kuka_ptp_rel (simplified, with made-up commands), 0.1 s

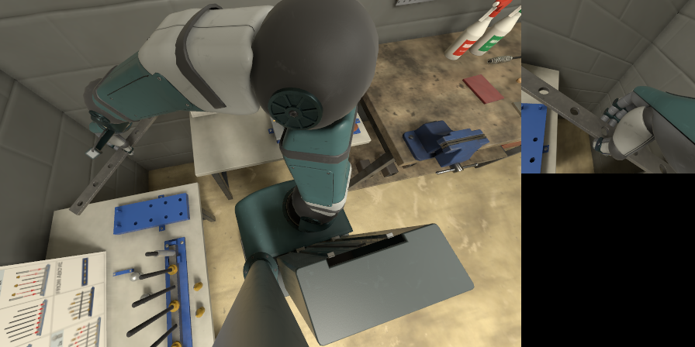R joints -55 10 111 21 12, 350 454 340, -9 9 -99, 70 71 0, 24, tips 15 27 124, 23 66 126, 6 67 125. Torso joints 648. Base. Camera -6 158 814, 35 -10 -93, -28 -96 0

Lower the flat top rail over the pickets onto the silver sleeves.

PTP_REL {A1 -0.04, A2 0.01, A3 0.04, A4 -0.05, A5 0.03}
GRIP(10.0)
SET_base({forward 0.0, left 0.0, turn_left 2.91})
